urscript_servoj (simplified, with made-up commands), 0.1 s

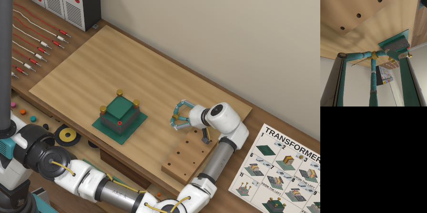R joints 127 85 -104 90 -48 84 67, 552 -348 939, 15 66 -74, -52 69 51, 12, tips 0 -11 198, 12 7 199, -10 5 198. Torso joints 162. Base. Camera -334 -824 2343, 51 31 -80, 60 -80 6
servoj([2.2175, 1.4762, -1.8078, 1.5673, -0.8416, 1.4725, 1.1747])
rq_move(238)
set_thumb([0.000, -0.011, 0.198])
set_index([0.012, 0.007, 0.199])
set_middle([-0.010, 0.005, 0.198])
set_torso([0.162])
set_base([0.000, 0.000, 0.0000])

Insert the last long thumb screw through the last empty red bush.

servoj([2.1927, 1.5610, -1.8073, 1.6877, -0.7369, 1.3859, 1.4945])
rq_move(255)
set_thumb([0.000, 0.000, 0.194])
set_index([-0.008, -0.005, 0.190])
set_middle([0.008, -0.002, 0.191])
